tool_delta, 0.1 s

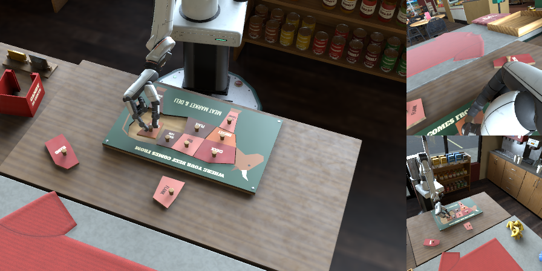R -180 1409 1187, 31 67 -67, -91 1 -41, 3, tips 21 48 177, 23 81 178, 9 64 89, -15 60 80, -31 60 73. Base. Camera 1487, 1 78 63, 100 -1 0

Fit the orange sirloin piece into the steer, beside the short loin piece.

R493498506499500501497t502516495i502486495m500500500r500500500l501500500 B500500500
